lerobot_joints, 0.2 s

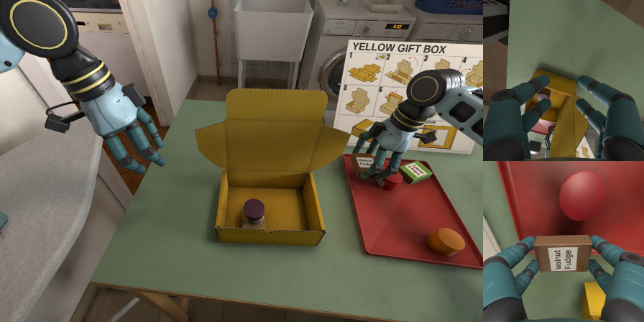R joints 79 56 -75 82 91 -90 -152, 537 -312 60, 1 16 -99, -100 5 0, 65, tips 18 -41 131, 19 40 131, -19 40 131, -19 -41 131. L joints 118 61 -98 114 118 -88 -106, 413 183 200, 1 -26 -97, 94 33 -8, 35, tips 19 26 131, 19 -25 131, -19 -25 131, -19 25 131. Torso joints 592. Base. Head 2 47. Camera 133 3 492, 68 3 -73, 4 -100 0
{"right_j1.pos": 79.2, "right_j2.pos": 56.1, "right_j3.pos": -75.0, "right_j4.pos": 81.8, "right_j5.pos": 91.2, "right_j6.pos": -90.4, "right_j7.pos": -151.9, "right_grip.pos": 58, "right_thumb_x.pos": 18.2, "right_thumb_y.pos": -41.3, "right_thumb_z.pos": 130.9, "right_index_x.pos": 18.6, "right_index_y.pos": 39.7, "right_index_z.pos": 131.1, "right_middle_x.pos": -18.6, "right_middle_y.pos": 40.4, "right_middle_z.pos": 130.9, "right_ring_x.pos": -18.6, "right_ring_y.pos": -40.6, "right_ring_z.pos": 131.1, "left_j1.pos": 118.1, "left_j2.pos": 61.4, "left_j3.pos": -97.6, "left_j4.pos": 113.8, "left_j5.pos": 117.8, "left_j6.pos": -87.9, "left_j7.pos": -106.1, "left_grip.pos": 31, "left_thumb_x.pos": 18.6, "left_thumb_y.pos": 25.8, "left_thumb_z.pos": 130.7, "left_index_x.pos": 18.6, "left_index_y.pos": -25.4, "left_index_z.pos": 131.1, "left_middle_x.pos": -18.6, "left_middle_y.pos": -25.3, "left_middle_z.pos": 131.3, "left_ring_x.pos": -18.6, "left_ring_y.pos": 25.4, "left_ring_z.pos": 131.1, "t1.pos": 592.4, "forward.pos": 0.0, "left.pos": 0.0, "turn_left.pos": 0.0, "pan.pos": 2.2, "tilt.pos": 47.1}

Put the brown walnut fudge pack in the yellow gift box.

{"right_j1.pos": 81.9, "right_j2.pos": 55.7, "right_j3.pos": -73.5, "right_j4.pos": 81.3, "right_j5.pos": 92.1, "right_j6.pos": -94.3, "right_j7.pos": -151.4, "right_grip.pos": 45, "right_thumb_x.pos": 18.2, "right_thumb_y.pos": -32.3, "right_thumb_z.pos": 129.9, "right_index_x.pos": 18.6, "right_index_y.pos": 21.8, "right_index_z.pos": 129.2, "right_middle_x.pos": -18.6, "right_middle_y.pos": 24.4, "right_middle_z.pos": 128.9, "right_ring_x.pos": -18.6, "right_ring_y.pos": -24.6, "right_ring_z.pos": 129.1, "left_j1.pos": 118.1, "left_j2.pos": 61.4, "left_j3.pos": -97.6, "left_j4.pos": 113.8, "left_j5.pos": 117.8, "left_j6.pos": -87.8, "left_j7.pos": -106.2, "left_grip.pos": 31, "left_thumb_x.pos": 18.6, "left_thumb_y.pos": 25.9, "left_thumb_z.pos": 130.6, "left_index_x.pos": 18.6, "left_index_y.pos": -25.9, "left_index_z.pos": 131.4, "left_middle_x.pos": -18.6, "left_middle_y.pos": -25.6, "left_middle_z.pos": 131.3, "left_ring_x.pos": -18.6, "left_ring_y.pos": 25.9, "left_ring_z.pos": 131.4, "t1.pos": 592.4, "forward.pos": 0.0, "left.pos": 0.0, "turn_left.pos": 0.0, "pan.pos": 2.2, "tilt.pos": 47.0}
